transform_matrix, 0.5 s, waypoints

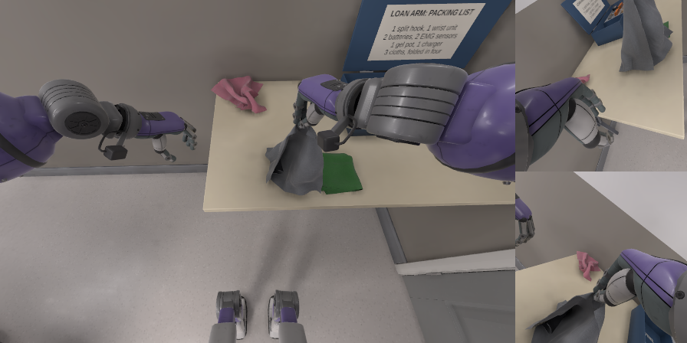R 453 -92 986, 25 10 -96, 90 35 27, 0, tips 14 41 125, 21 52 126, 4 52 126, -12 47 122. L 451 195 883, 0 0 -100, -71 70 0, 41, tips 15 -19 124, 21 -75 126, 4 -75 125, -12 -75 122. Base. Head 0 60. Camera 155 0 1289, 50 0 -87, 0 -100 0
right matrix: -0.360 0.899 0.251 0.453 0.933 0.347 0.096 -0.092 -0.001 0.268 -0.963 0.986; gripper: 0.000; thumb: 0.014 0.041 0.125; index: 0.021 0.052 0.126; middle: 0.004 0.052 0.126; ring: -0.012 0.047 0.122
left matrix: -0.704 -0.710 0.001 0.451 -0.710 0.704 -0.004 0.195 0.003 -0.004 -1.000 0.883; gripper: 0.041; thumb: 0.015 -0.019 0.124; index: 0.021 -0.075 0.126; middle: 0.004 -0.075 0.125; ring: -0.012 -0.075 0.122
base: 0.000 0.000 0.000
head: -0.001 1.049

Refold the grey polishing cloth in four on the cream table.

right matrix: -0.478 0.816 0.325 0.478 0.878 0.439 0.189 -0.067 0.011 0.376 -0.927 1.042; thumb: 0.016 0.060 0.117; index: 0.020 0.040 0.121; middle: 0.005 0.045 0.123
left matrix: -0.708 -0.706 0.001 0.451 -0.706 0.708 -0.004 0.195 0.002 -0.003 -1.000 0.883; thumb: 0.015 -0.018 0.124; index: 0.021 -0.075 0.125; ring: -0.012 -0.075 0.121
base: -0.001 0.000 0.000
